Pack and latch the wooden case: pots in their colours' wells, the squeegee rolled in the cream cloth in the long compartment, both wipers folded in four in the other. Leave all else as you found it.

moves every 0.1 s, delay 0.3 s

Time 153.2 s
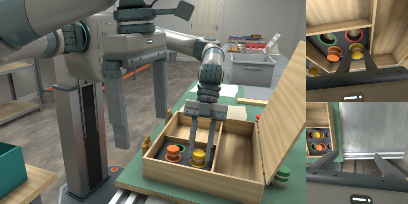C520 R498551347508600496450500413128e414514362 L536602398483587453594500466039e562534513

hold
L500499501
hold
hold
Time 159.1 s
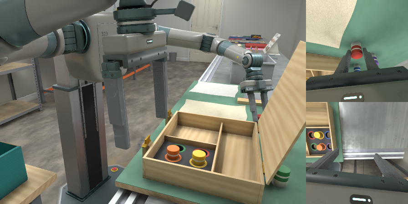C520 R498551347508600496450500413128e413514362 L618604472508587451598500518039e580534584

L500499501500500500496
hold
hold
L499499501
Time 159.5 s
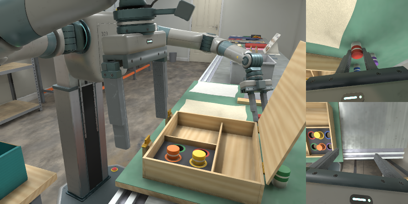C520 R498551347508600496450500413128e413514362 L618604472508587451598500517039e580534584

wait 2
L498490502
L497480503
L494465504
L488454506e502475507
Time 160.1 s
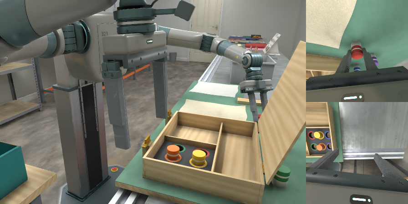C520 R498551347508600496450500413128e413514362 L618604472509587451598500517039e580533584

L479447505500503500500
L469444502500506500500
L459447496500508501500
L452451491500509501500
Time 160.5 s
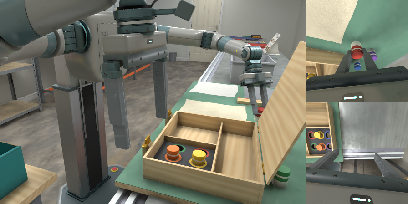C520 R498551347508600496450500413128e413513362 L615592474509587451598499517039e580527587

L448457485500509501500
L445462479500510500500
L443468473500510500500
L443472468500510500500e502483471
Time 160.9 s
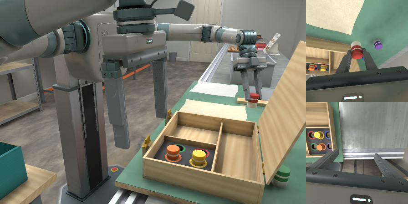C520 R498551347508600496450500413128e413513362 L602577471505587451600500509039e581519588

L444476465500510501500
L445479462500510501500
L446483459500510500500
L447486456499510500500
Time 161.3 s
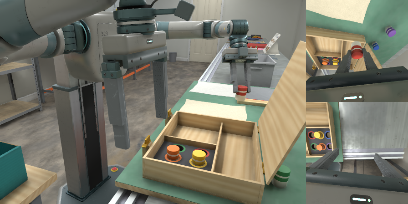C520 R498551347507600496450500413128e413514362 L583567460499587451600500497039e581514580

L449490454499510500500
L450494452499510500500
L452499451499510500500e492498444
L453503450499510500500
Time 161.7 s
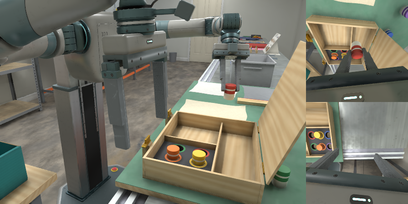C520 R498551347508600496450500413128e413514362 L569563448494587451599500488039e581511566

L456510449500510500500
L458517450500509500500
L462526452499509500500
L467534455499509500500
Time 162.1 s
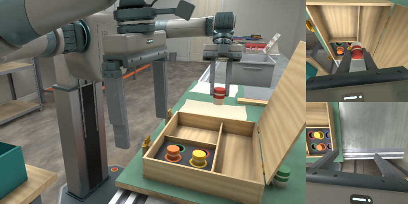C520 R498551347508600496450500413128e413513362 L555564432489587452597500477039e578511548

L474545463499507500500
L480553471
L486555480499502500500
L491552488
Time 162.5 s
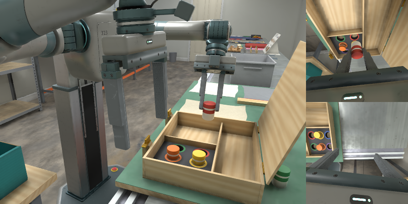C520 R497551347508600496450500413128e413513362 L545574417484587453595500468039e574517532

L496543494
L498534498
L499520500
hold
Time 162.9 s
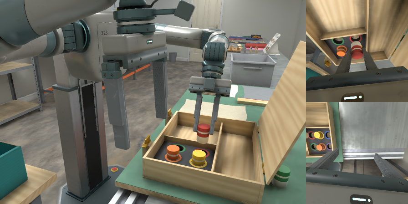C520 R498551347508600496450500413128e413513362 L541591411483587453594500466039e571527526

hold
hold
hold
hold
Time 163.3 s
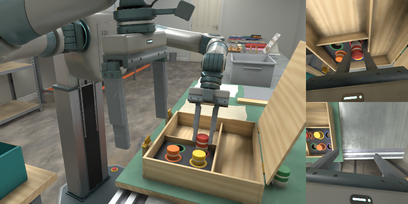C520 R498551347508600496450500413128e413513362 L541596411483587453594500466039e570531526

hold
L499500502
L499501502
L500502502
L500503502
L500503501
L500504501
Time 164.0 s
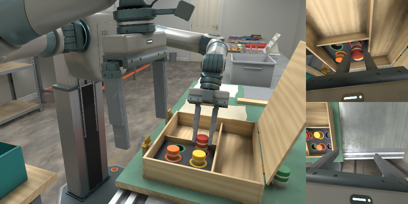C520 R497551347508600496450500413128e413513362 L541596411483587453594500466039e570531526

L500505501
L499507502
L499508502
L499508502
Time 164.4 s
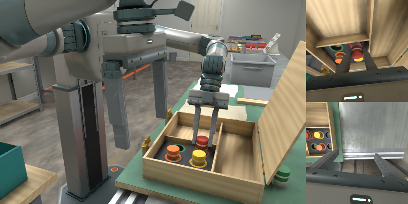C520 R498551347508600496450500413128e413513362 L541598411483587453594500466039e570532526

L500508501
L500508501
hold
hold
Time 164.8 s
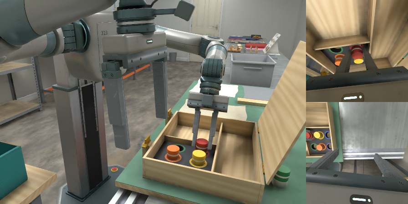C520 R498551347508600496450500413128e413513362 L541601411483587453594500466039e570534526

L499500502
hold
hold
hold
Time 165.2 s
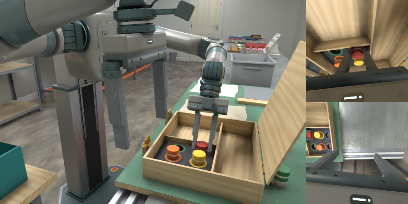C520 R498551347508600496450500413128e413513362 L541603411483587453594500466039e569535526

L500499501500500500510
hold
hold
hold
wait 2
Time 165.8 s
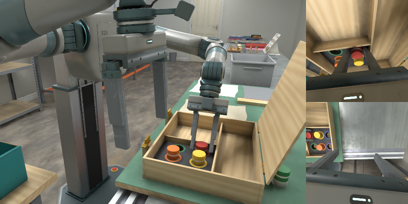C520 R498551347508600496450500413128e413513362 L541603411483587453594500466049e569535526

L499489502
L500478505
L503464512e508476508
L506456521e512472517
L512453534
L517455544500499500504
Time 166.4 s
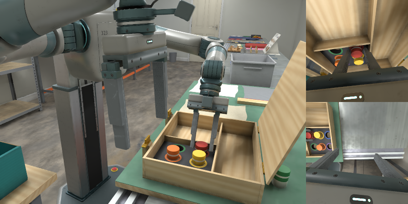C520 R498551347508600496450500413128e413513362 L541599411483587453594500466049e570532527

L524461553500496500500
L529468557499493500503
L533474559499491501500
L537480560499490501503
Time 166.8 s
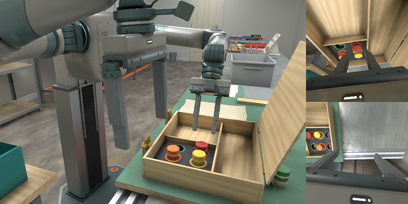C520 R498551347508600496450500413128e413513362 L545586421484587453594500467053e576523539

L540485560499490501500e511493566
L543488559498490500503e508494566
L546490557498490500500
L549492555498490500503
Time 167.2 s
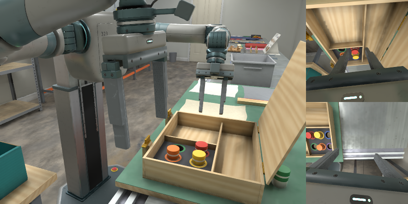C520 R498551347508600496450500413128e413513362 L557577441488586450597500477058e581520559

L552495552499490500500
L555497549499490500500
L558500545499490500500
L560502542498489500500e495502541
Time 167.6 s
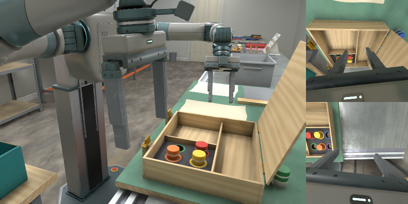C520 R497551347508600496450500413128e413514362 L569575456493585447599499486064e581519579

Re503503500 L563504537498489500500e495504532
L566506531498489500500e496504522
L569508523498490500500
L571512515499490500500
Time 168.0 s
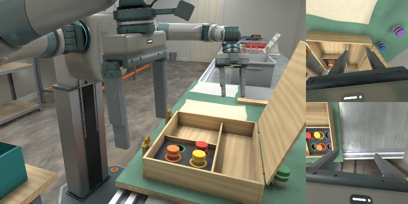C520 R497551347508600496450500413128e413514362 L587575470499584446600499497064e580520593

L570517504498489500500
L568520493498489500500
L562524481
L556529471499494499500
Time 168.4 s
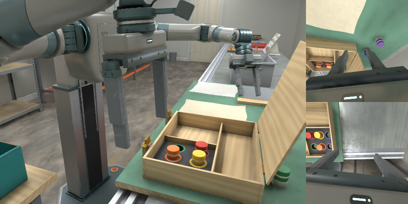C520 R498551347508600496450500413128e414514362 L608578477504583444600500508064e579522595

L546534462
L537539457
L526540456
L517540460
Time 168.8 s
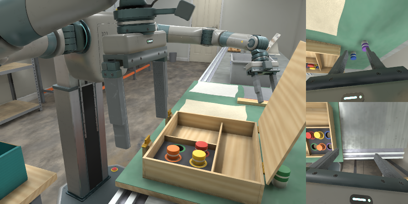C520 R498551347508600496450500413128e413514362 L628586472508582444599501516064e581528582

L509534468
L504527477
L501517487
L500509494
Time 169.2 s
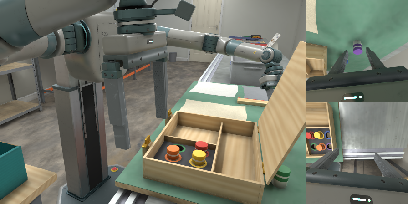C520 R498551347507600496450500413128e413514362 L637598459509582444599501517064e580535564

hold
hold
hold
hold
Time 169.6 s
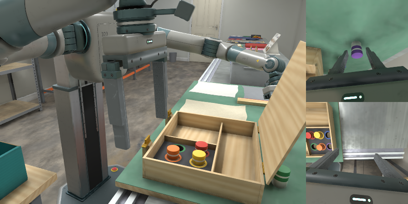C520 R498551347508600496450500413128e413514362 L638604454510582444598500517064e579538560

L499499501500500500496
hold
L499499501500500500496
L499499501500500500496
L499499501500500500496
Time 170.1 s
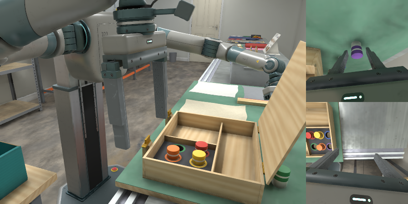C520 R497551347508600496450500413128e413514362 L638604454510582444598500518060e579538560

L499498501500500500496
L499498502500500500496
L499498502500500500496
L499499502500500500496
